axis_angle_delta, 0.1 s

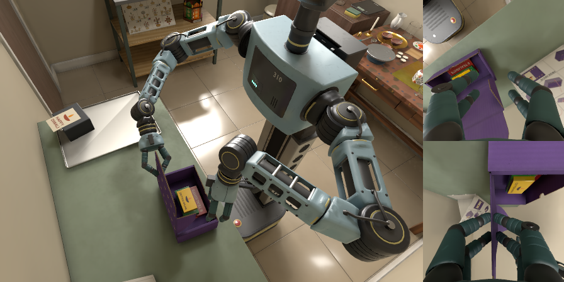R 502 2 953, 13 88 -45, -99 14 -2, 0, tips 19 -9 128, 19 6 127, -19 10 128, -19 -8 128. L 411 221 1034, 22 10 -97, 53 82 20, 48, tips 19 31 131, 19 -34 131, -19 -33 131, -19 35 131. Base. Camera 596 433 1723, -33 -49 -81, -87 48 7

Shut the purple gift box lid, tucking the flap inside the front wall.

right position: 0.0 0.1 -0.1; rotation: 0.05 0.82 -0.57 0.1; thumb: 0.0 1.4 -0.7; index: 0.0 -2.1 -1.3; middle: 0.0 -2.1 -1.2; ring: 0.0 2.2 -1.3
left position: 3.1 2.1 2.9; rotation: 0.30 -0.33 -0.90 11.2; gripper: 4.4; thumb: 0.0 -0.1 0.0; index: 0.0 0.4 0.0; middle: 0.0 0.4 0.0; ring: 0.0 -0.5 0.0
base: 0.0 0.0 0.0
